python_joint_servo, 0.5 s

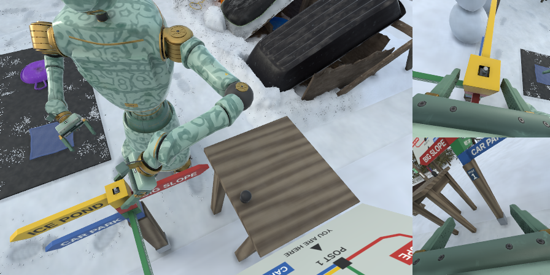R joints -38 32 4 122 -73 35 -95, 310 -215 695, 66 68 -31, 62 -73 -29, 110. L joints 98 48 -83 98 -97 56 -32, 621 119 925, 34 -64 -69, -88 -47 0, 82. Torso joints 200. Base. Camera 849 369 1565, -56 -2 -83, -5 100 1
right.servo_j([-0.657, 0.562, 0.073, 2.130, -1.270, 0.607, -1.650])
right.gripper.move(0.110)
left.servo_j([1.716, 0.835, -1.441, 1.709, -1.686, 0.972, -0.553])
left.gripper.move(0.082)
torso.move(0.200)
base.move(0.000, 0.000, 0.000)

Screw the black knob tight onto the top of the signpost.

right.servo_j([-0.656, 0.562, 0.073, 2.129, -1.270, 0.606, -1.648])
left.servo_j([1.834, 1.037, -1.454, 1.854, -1.783, 1.142, -0.405])
